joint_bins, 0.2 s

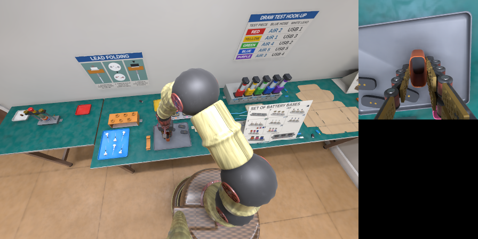R joints -35 17 39 100 0 25 32, 431 280 56, 0 0 -100, -4 100 0, 27. Torso joints 255. Base. Camera 44 196 930, 51 0 -86, 1 -100 0

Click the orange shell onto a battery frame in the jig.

128 122 125 130 128 134 134 38 128 128 128 128
